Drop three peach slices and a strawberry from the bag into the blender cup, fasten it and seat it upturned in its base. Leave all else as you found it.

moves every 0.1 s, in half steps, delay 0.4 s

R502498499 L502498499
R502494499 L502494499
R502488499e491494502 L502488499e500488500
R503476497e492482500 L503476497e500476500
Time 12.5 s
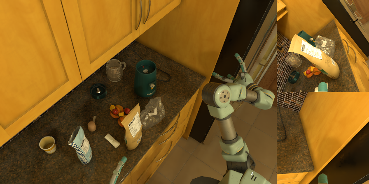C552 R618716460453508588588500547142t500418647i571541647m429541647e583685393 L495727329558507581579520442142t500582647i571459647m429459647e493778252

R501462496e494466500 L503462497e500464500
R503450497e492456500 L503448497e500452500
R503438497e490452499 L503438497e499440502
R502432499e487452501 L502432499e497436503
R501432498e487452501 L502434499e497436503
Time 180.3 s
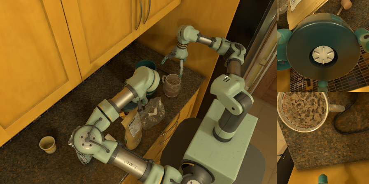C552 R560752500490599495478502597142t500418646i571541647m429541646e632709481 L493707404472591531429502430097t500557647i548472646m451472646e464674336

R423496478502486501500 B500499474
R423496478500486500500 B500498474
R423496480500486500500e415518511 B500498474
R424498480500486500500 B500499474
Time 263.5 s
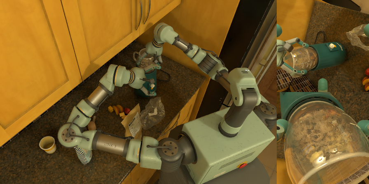C552 R516732492470594516417466543104t500440647i552531647m448528646e594707459 L517705431559564549526543413126t500571647i562464646m439464647e443699354

hold
hold
hold
hold
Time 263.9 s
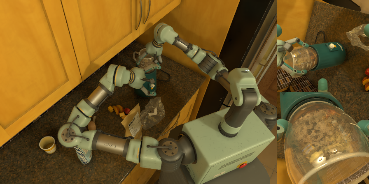C552 R516732492470594516417466543104t500440647i552531647m448528646e594707459 L517705431559564549526543413126t500571647i562464646m439464647e443699354

hold
hold
hold
hold
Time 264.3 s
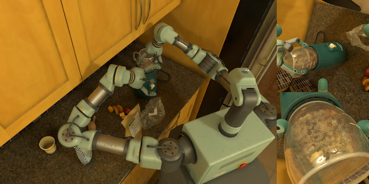C552 R516732492470594516417466543104t500440647i552531647m448528646e594707459 L517705431559564549526543413126t500571647i562464646m439464647e443699354

hold
hold
hold
hold
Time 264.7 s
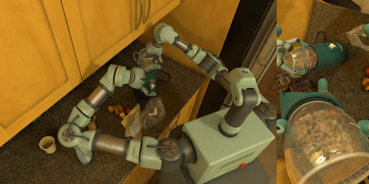C552 R516732492470594516417466543104t500440647i552531647m448528646e594707459 L517705431559564549526543413126t500571647i562464646m439464647e443699354

hold
hold
hold
hold
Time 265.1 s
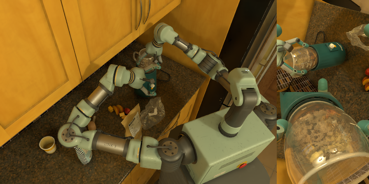C552 R516732492470594516417466543104t500440647i552531647m448528646e594707459 L517705431559564549526543413126t500571647i562464646m439464647e443699354

hold
hold
hold
hold
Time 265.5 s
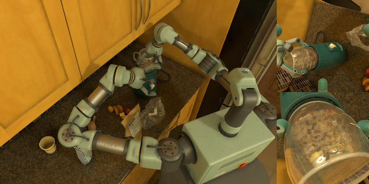C552 R516732492470594516417466543104t500440647i552531647m448528646e594707459 L517705431559564549526543413126t500571647i562464646m439464647e443699354

hold
hold
hold
hold
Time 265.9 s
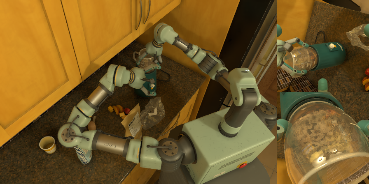C552 R516732492470594516417466543104t500440647i552531647m448528646e594707459 L517705431559564549526543413126t500571647i562464646m439464647e443699354

hold
hold
hold
hold
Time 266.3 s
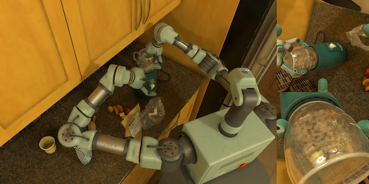C552 R516732492470594516417466543104t500440647i552531647m448528646e594707459 L517705431559564549526543413126t500571647i562464646m439464647e443699354

hold
hold
hold
hold
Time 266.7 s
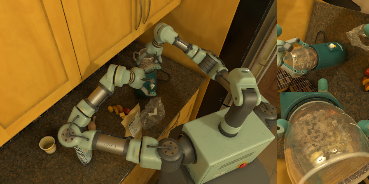C552 R516732492470594516417466543104t500440647i552531647m448528646e594707459 L517705431559564549526543413126t500571647i562464646m439464647e443699354

hold
hold
hold
hold
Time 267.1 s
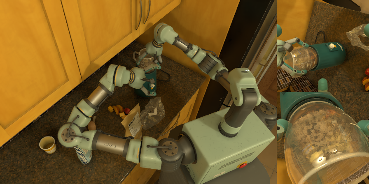C552 R516732492470594516417466543104t500440647i552531647m448528646e594707459 L517705431559564549526543413126t500571647i562464646m439464647e443699354

hold
hold
hold
hold
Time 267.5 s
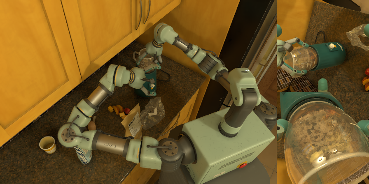C552 R516732492470594516417466543104t500440647i552531647m448528646e594707459 L517705431559564549526543413126t500571647i562464646m439464647e443699354

hold
hold
hold
hold
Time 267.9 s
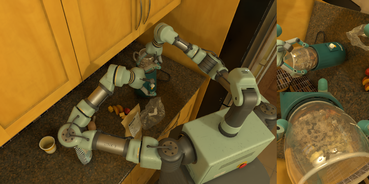C552 R516732492470594516417466543104t500440647i552531647m448528646e594707459 L517705431559564549526543413126t500571647i562464646m439464647e443699354

hold
hold
hold
hold
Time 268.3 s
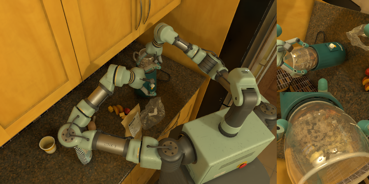C552 R516732492470594516417466543104t500440647i552531647m448528646e594707459 L517705431559564549526543413126t500571647i562464646m439464647e443699354

hold
hold
hold
hold
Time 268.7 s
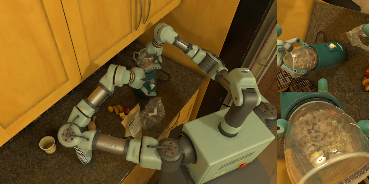C552 R516732492470594516417466543104t500440647i552531647m448528646e594707459 L517705431559564549526543413126t500571647i562464646m439464647e443699354

hold
hold
hold
hold
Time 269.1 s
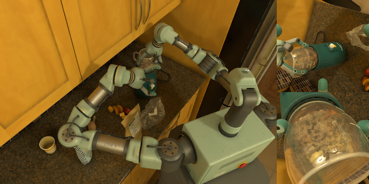C552 R516732492470594516417466543104t500440647i552531647m448528646e594707459 L517705431559564549526543413126t500571647i562464646m439464647e443699354

hold
hold
hold
hold
